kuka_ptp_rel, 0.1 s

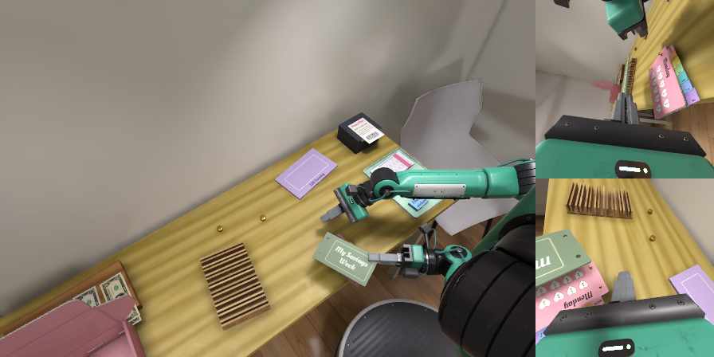R joints 13 16 -51 90 -140 39 -48, 490 70 74, 33 70 -64, 94 -18 29, 0. L joints -21 -7 -46 82 -104 -94 -158, 305 66 100, 69 72 -11, -2 -13 -99, 2. Torso joints 844. Base. Camera 134 478 983, 52 -31 -80, -59 -81 -6

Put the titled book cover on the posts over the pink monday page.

L: PTP_REL {A1 0.76, A2 -0.65, A3 -0.34, A4 -3.40, A5 -0.31, A6 -0.11, A7 0.62}
L: GRIP(0.0)
